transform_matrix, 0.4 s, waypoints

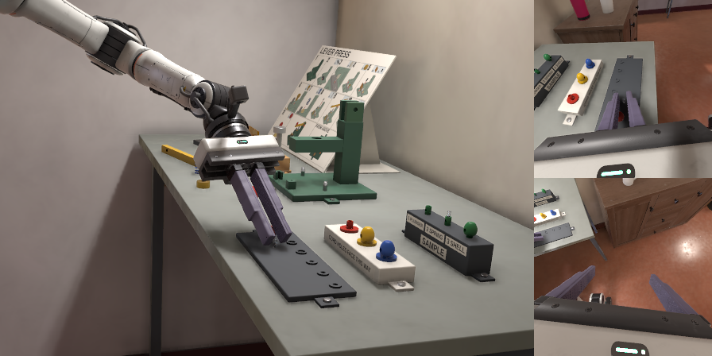R 285 -359 319, 43 -3 -90, -16 -99 -4, 128. L 538 104 29, 43 -65 -62, -83 -55 0, 17. Base. Camera 530 -786 325, -1 97 -24, 100 2 6
right matrix: 0.887 -0.156 0.434 0.285 -0.157 -0.987 -0.034 -0.359 0.434 -0.038 -0.900 0.319; gripper: 0.128
left matrix: 0.346 -0.832 0.434 0.538 -0.520 -0.555 -0.649 0.104 0.781 -0.001 -0.625 0.029; gripper: 0.017
base: 0.000 0.000 0.000

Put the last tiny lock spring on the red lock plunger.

left matrix: 0.346 -0.832 0.434 0.539 -0.521 -0.555 -0.649 0.104 0.781 -0.002 -0.625 0.030; gripper: 0.006
